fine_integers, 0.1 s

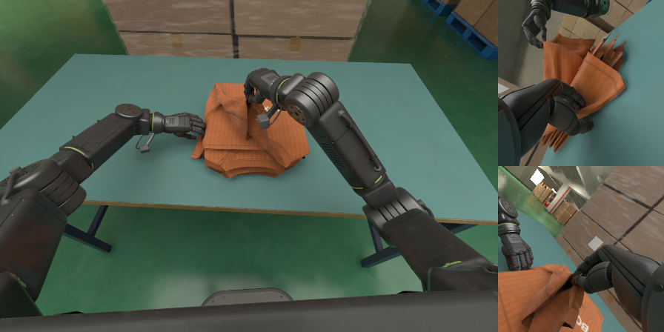R 568 -32 207, 44 24 -87, 76 41 50, 0, tips 13 38 102, 17 47 105, 4 46 105, -11 40 102, -23 43 92. L 622 139 23, 28 -48 -83, 10 88 -47, 28, tips 13 -19 105, 18 -60 105, 3 -60 105, -11 -60 102, -24 -62 92. Base. Head -3 55. Camera 126 -3 550, 57 -3 -82, -5 -100 0
56831,-3185,20694,14359,24119,6501,0,1284,3778,10247,1741,4745,10548,350,4625,10481,-1063,4038,10219,-2261,4261,9212,62239,13878,2261,369,27462,-7131,2798,1270,-1913,10456,1766,-5977,10542,328,-5964,10501,-1067,-5993,10231,-2357,-6249,9194,0,0,0,-523,9613

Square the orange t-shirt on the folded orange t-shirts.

56814,-3194,20705,14354,24122,6499,0,1734,6746,8339,1647,2720,9533,422,3714,10044,-1063,4079,10220,-2266,4256,9212,62290,13772,2161,363,27468,-7104,2811,1286,-1882,10445,1793,-5980,10540,327,-6026,10507,-1068,-5839,10232,-2354,-6041,9194,4,-3,0,-520,9595
